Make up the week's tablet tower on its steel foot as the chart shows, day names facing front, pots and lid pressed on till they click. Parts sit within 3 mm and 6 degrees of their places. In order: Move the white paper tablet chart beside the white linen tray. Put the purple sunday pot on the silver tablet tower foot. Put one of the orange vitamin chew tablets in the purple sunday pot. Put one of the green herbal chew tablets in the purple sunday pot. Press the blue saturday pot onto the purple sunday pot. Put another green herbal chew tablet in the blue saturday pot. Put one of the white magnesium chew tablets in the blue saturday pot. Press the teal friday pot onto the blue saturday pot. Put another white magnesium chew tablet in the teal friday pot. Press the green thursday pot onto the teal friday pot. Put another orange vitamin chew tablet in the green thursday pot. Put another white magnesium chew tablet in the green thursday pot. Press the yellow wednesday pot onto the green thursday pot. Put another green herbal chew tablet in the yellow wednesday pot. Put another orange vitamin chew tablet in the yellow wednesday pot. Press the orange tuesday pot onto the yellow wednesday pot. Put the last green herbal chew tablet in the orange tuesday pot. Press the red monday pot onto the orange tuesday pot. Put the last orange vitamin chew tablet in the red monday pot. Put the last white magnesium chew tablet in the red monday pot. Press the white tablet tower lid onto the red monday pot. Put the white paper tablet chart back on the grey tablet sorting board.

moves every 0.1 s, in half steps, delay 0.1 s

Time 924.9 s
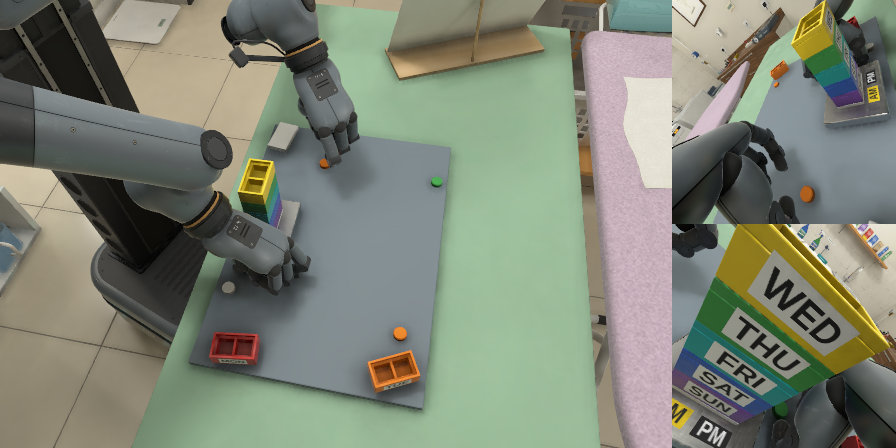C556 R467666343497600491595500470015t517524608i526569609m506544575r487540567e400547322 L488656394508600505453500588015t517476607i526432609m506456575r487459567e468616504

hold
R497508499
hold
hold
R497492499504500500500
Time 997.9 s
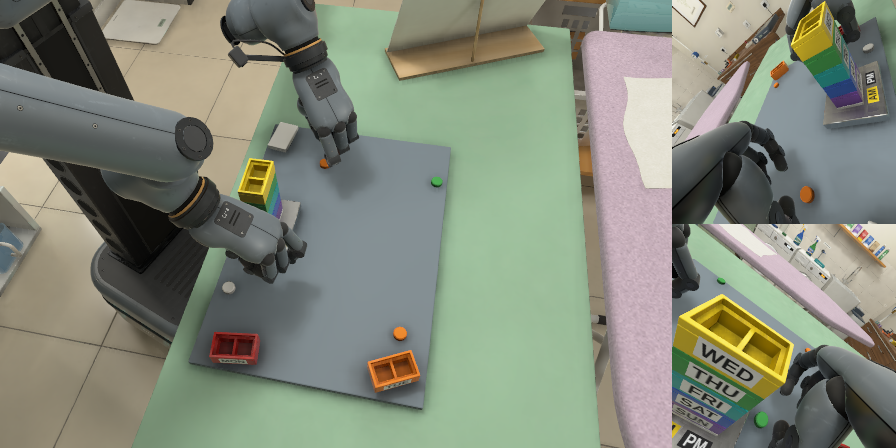C556 R467654343500600499596500470015t517524608i526568609m506544575r487540567e394539322 L488656394508600505453500588015t517476607i526432609m506456575r487459567e468616504

hold
hold
hold
R500516500496500500500
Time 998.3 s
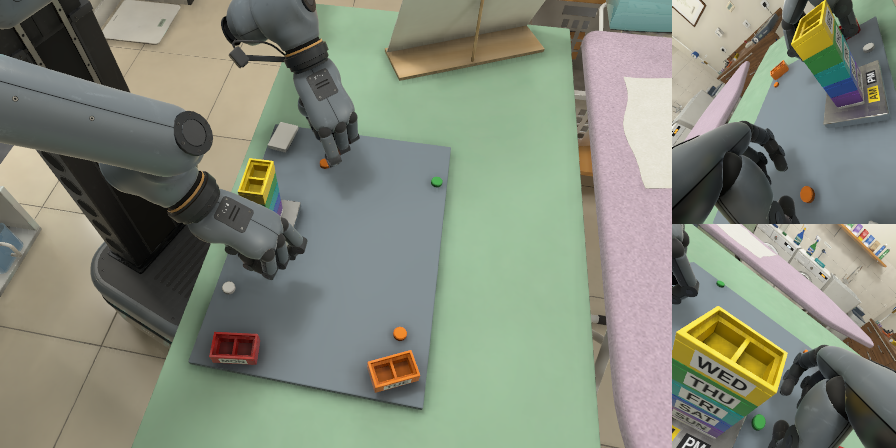C556 R467653343499600500596500470015t517524608i526568609m506544575r487540567e394536322 L488656394508600505453500588015t517476607i526432609m506456575r487459567e468616504

R500534500492500502500
R501550502490500503500
R501554502492500502500
R500544500494500501500
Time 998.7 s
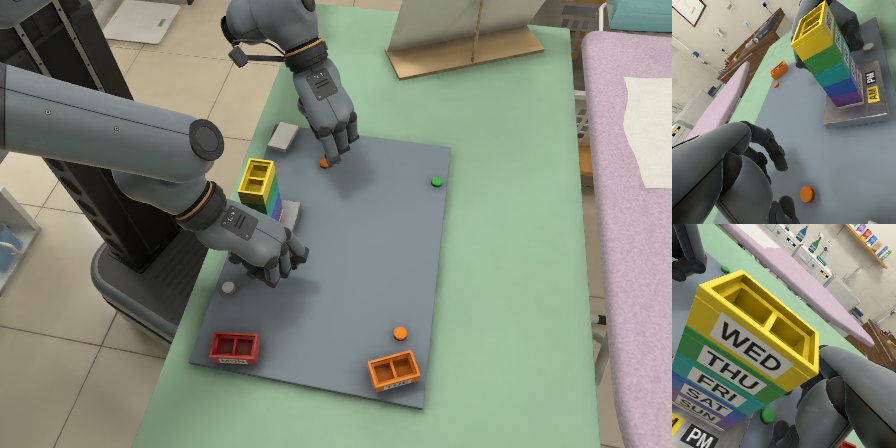C556 R467661343498600494596500471015t517524608i526568609m506544575r487540567e397541322 L488656394508600505453500588015t517476607i526432609m506456575r487459567e468616504

R500530500496500500500
R498520501
R498514501
R498510501
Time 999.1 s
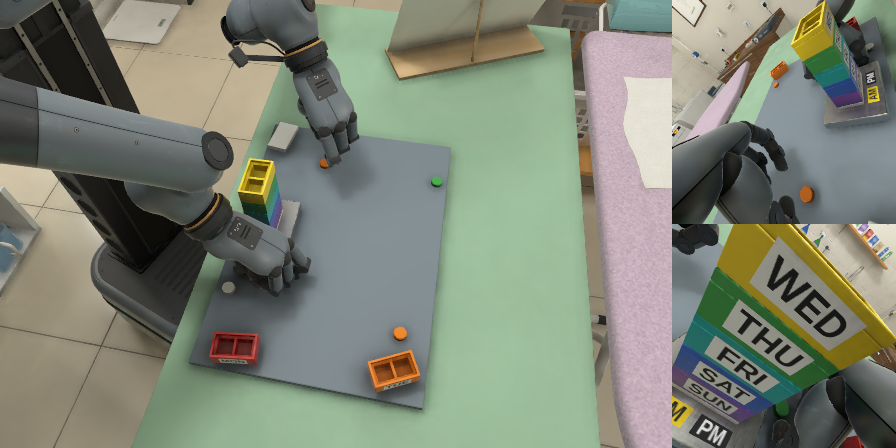C556 R467666343498600491596500471015t517524608i526568609m506544575r487540567e401547322 L488656394508600505453500588015t517476607i526432609m506456575r487459567e468616504

hold
hold
R497494499504500500500
R497476499509500499500i500501501
R501452497511500498500
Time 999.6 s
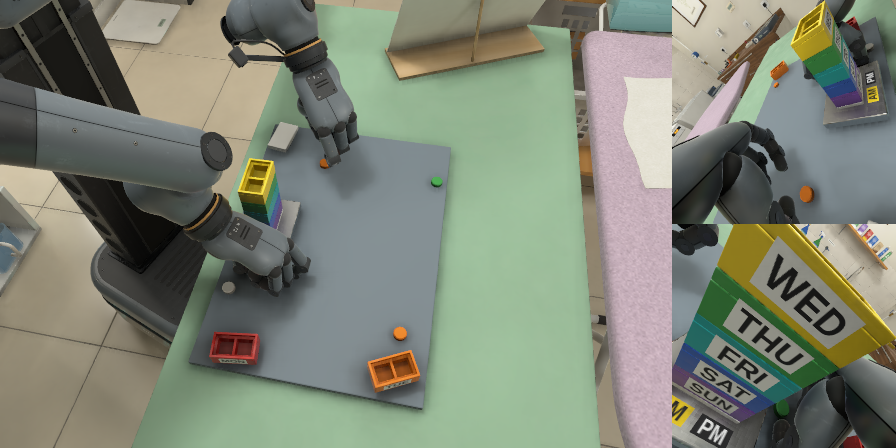C556 R467666343498600493596500471015t517524608i526568609m506544575r487540567e400547322 L488656394508600505453500588015t517476607i526432609m506456575r487459567e468616504

R500436500510500497500
R498444501506500499500
R498462501e477480497
R502482499
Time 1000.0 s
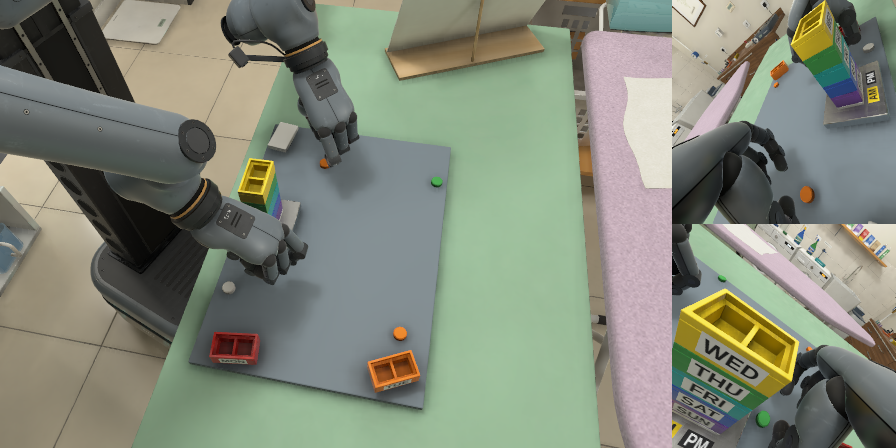C556 R467655343500600499596500470015t517524608i526568609m506544575r487540567e394539322 L488656394508600505453500588015t517476607i526432609m506456575r487459567e468616504

R502496499
hold
hold
R499516503497500499500
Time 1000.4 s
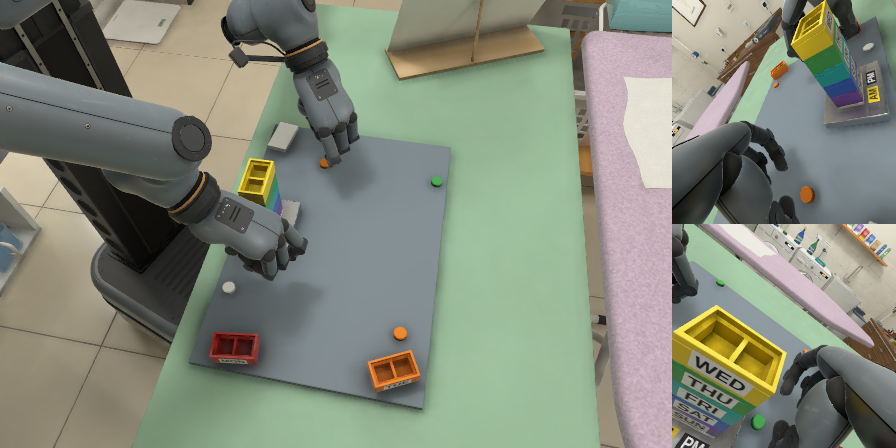C556 R467653343499600499596501471015t517524608i526568609m506544575r487540567e392538321 L488656394508600505453500588015t517476607i526432609m506456575r487459567e468616504

R499534503493500500500
R499550503489500502500
R501554502490500503500
R501544502494500501500
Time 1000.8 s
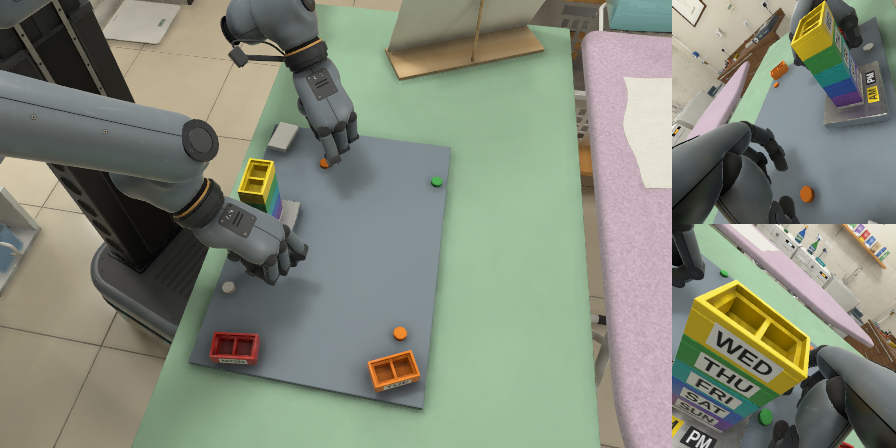C556 R467659343498600495596500471015t517524608i526568609m506544575r487540567e395543321 L488656394508600505453500588015t517476607i526432609m506456575r487459567e468616504

R498528501496500500500
R498518501
R500514500
hold
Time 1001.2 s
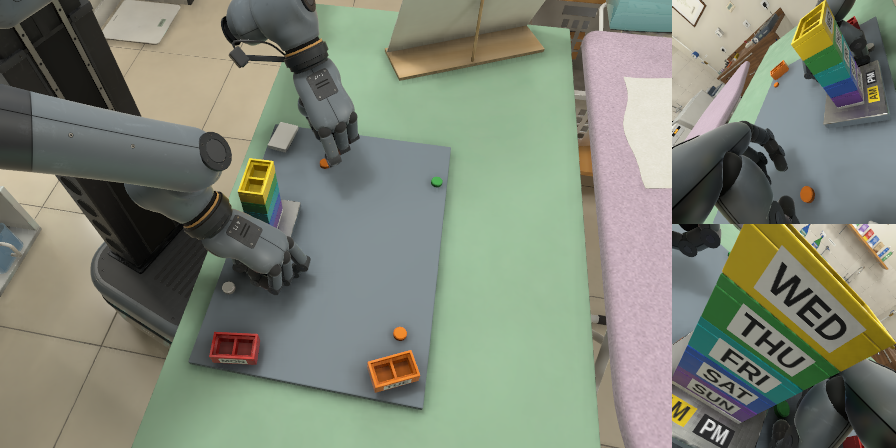C556 R467666343498600492596500471015t517524608i526568609m506544575r487540567e399549321 L488656394508600505453500588015t517476607i526432609m506456575r487459567e468616504

hold
hold
R497494499504500500500
R497476499509500499500
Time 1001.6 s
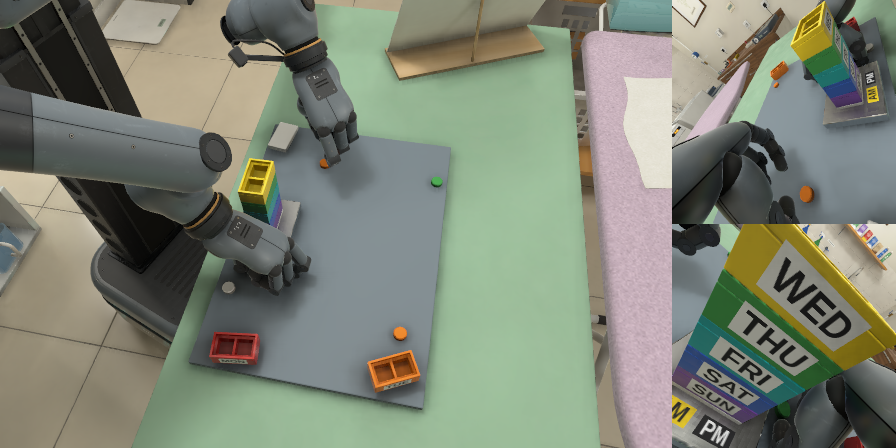C556 R467666343498600492596499471014t517525607i526568608m506544575r487540567e399549321 L488656394508600505453500588015t517476607i526432609m506456575r487459567e468616504

R499450498511500498500
R500436500510500497500
R500446500
R500464500503500501500
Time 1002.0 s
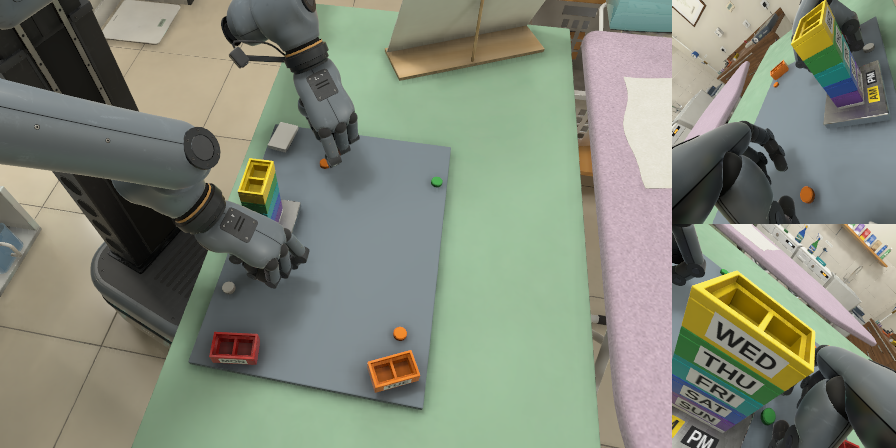C556 R467658343500600498596500471015t517524608i526568609m506544575r487540567e393543320 L488656394508600505453500588015t517476607i526432609m506456575r487459567e468616504

R500482500
hold
R500500500
hold
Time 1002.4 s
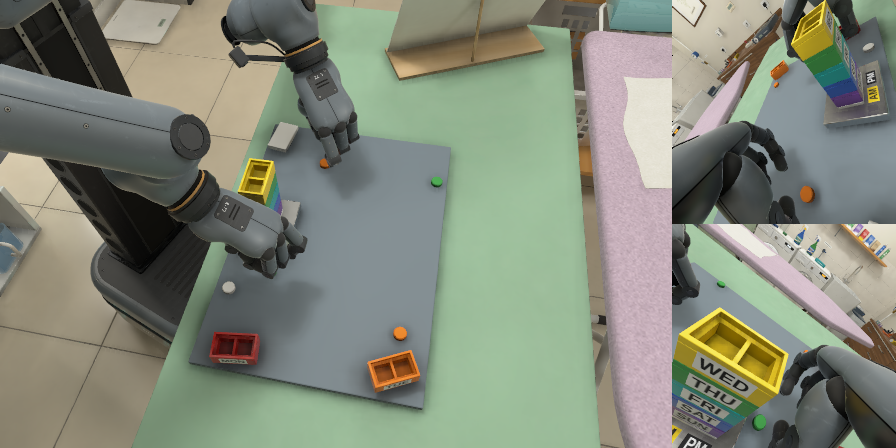C556 R467653343499600500596501471015t517524608i526568609m506544575r487540567e392539321 L488656394508600505453500588015t517476607i526432609m506456575r487459567e468616504

R500502500
R500518500496500500500
R500534500491500501500e523522503
R500548500489500502500
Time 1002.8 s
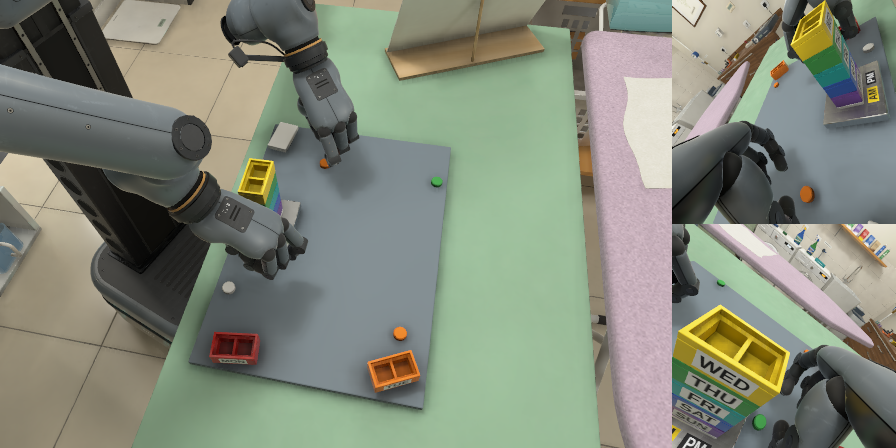C556 R467654343499600498596500470015t517524608i526568609m506544575r487540567e392540321 L488656394508600505453500588015t517476607i526432609m506456575r487459567e468616504

R501554502490500503500
R501542502494500501500
R500528500496500500500
R500518500
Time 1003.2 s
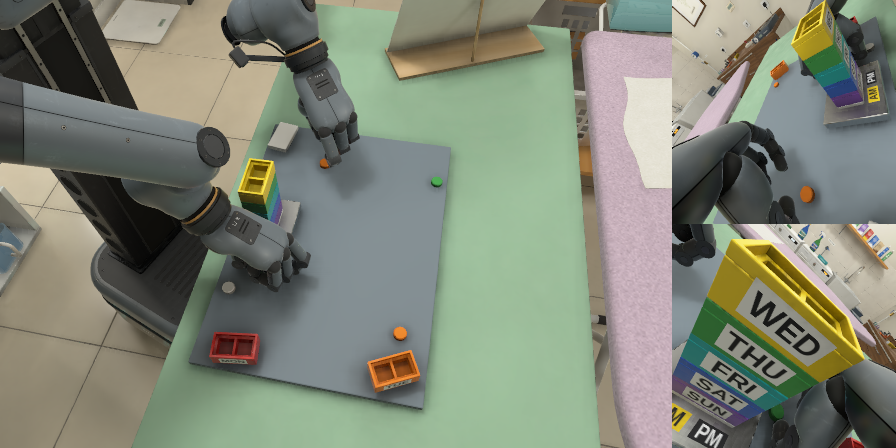C556 R467664343497600492596500471015t517524608i526568609m506544575r487540567e398547321 L489656394508600505453500588015t517476607i526432609m506456575r487459567e468616504

R498514501
R498510501
hold
hold
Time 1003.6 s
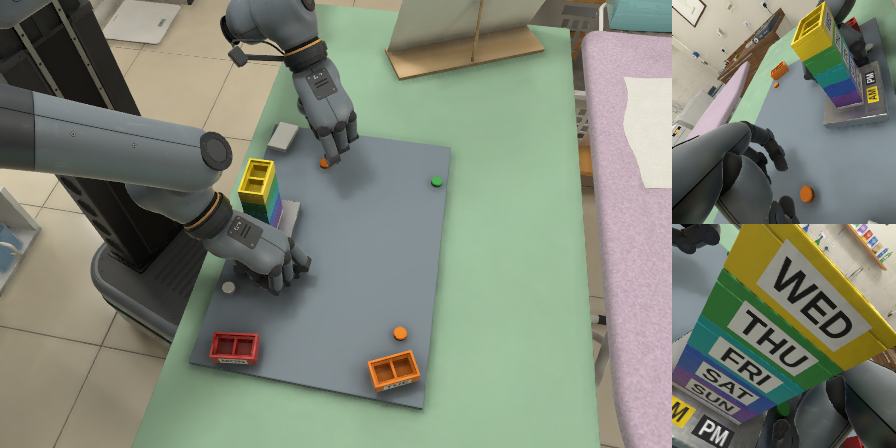C556 R467666343498600491596499471015t517525607i526568608m506544575r487540567e399549322 L488656394509600505453500588015t517476607i526432609m506456575r487459567e468616504

R497494499504500500500i500500501
R499476498511500498500
R501452497512500497500
R499436498511500498500
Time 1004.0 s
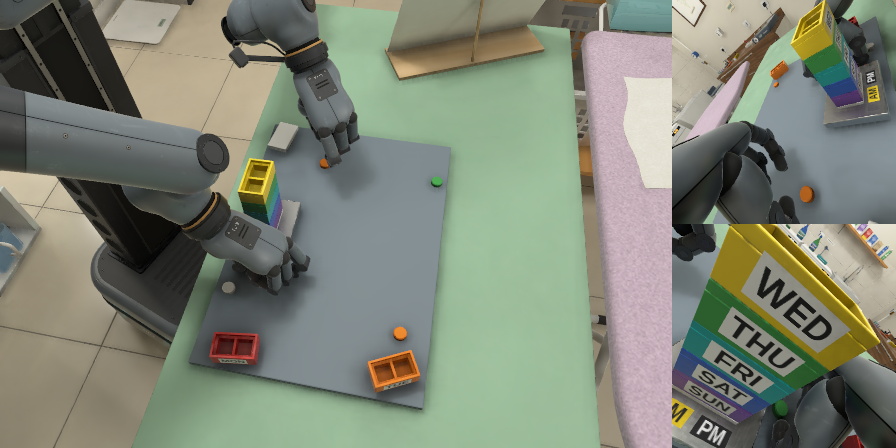C556 R467665343498600495596500470015t517524608i526568609m506544575r487540567e397547321 L489656394508600505453500588015t517476607i526432609m506456575r487459567e468616504

R498444501506500499500
R499464503
R500484500
hold
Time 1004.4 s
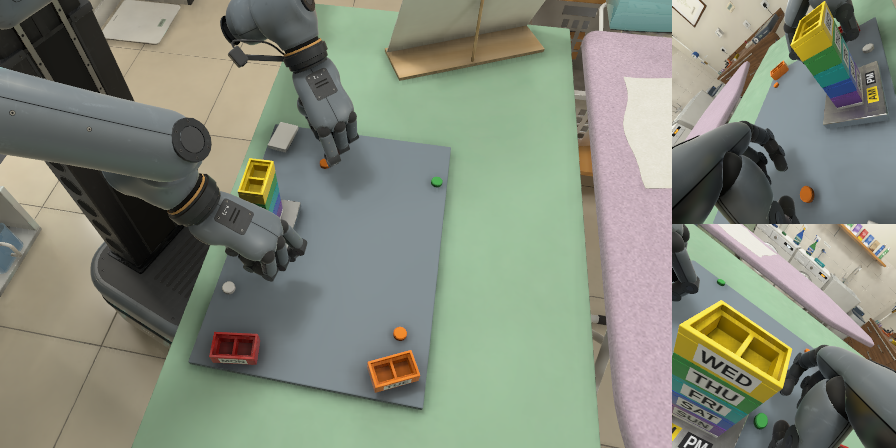C556 R467653343500600500595500470015t517524608i526568609m506544575r487540567e392539321 L488656394508600505453500588015t517476607i526432609m506456575r487459567e468616504

hold
hold
R499516503496500500500
R501534502492500502500
